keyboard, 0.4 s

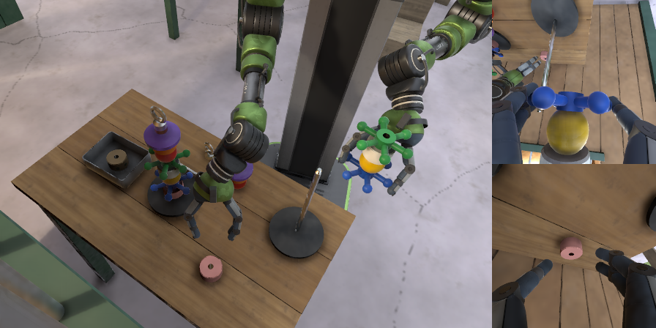R -34 788 369, 2 85 -53, 100 0 4, 64, tips 0 -41 145, 12 40 147, -12 40 146. L 288 612 430, -54 56 -63, 76 0 -65, 100, tips 0 58 146, 12 -60 147, -12 -58 147. Base. Camera 880, 4 81 58, 100 -5 0

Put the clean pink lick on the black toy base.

R> a4 f4 s8 k1 q1 L> x15
